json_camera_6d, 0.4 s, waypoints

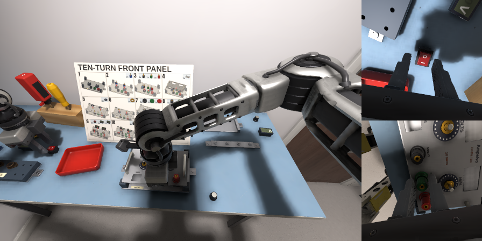R -53 162 406, 0 69 72, -2 -72 69, 21. L -491 91 500, 0 70 72, -19 -70 68, 34. Base. Head 0 46. Camera 469, 0 -70 -72
{"right": {"position": [-0.053, 0.162, 0.406], "rotation": [-1.000, 0.015, -0.017, -0.023, -0.719, 0.694], "gripper": 0.021}, "left": {"position": [-0.491, 0.091, 0.500], "rotation": [-0.981, 0.139, -0.136, -0.195, -0.703, 0.684], "gripper": 0.034}, "base": [0.000, 0.000, 0.000], "head": [0.002, 0.798]}

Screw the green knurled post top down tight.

{"right": {"position": [-0.053, 0.162, 0.406], "rotation": [-1.000, 0.016, -0.018, -0.024, -0.719, 0.694], "gripper": 0.010}, "left": {"position": [-0.491, 0.091, 0.500], "rotation": [-0.981, 0.139, -0.136, -0.195, -0.703, 0.684], "gripper": 0.034}, "base": [0.000, 0.000, 0.000], "head": [0.002, 0.798]}
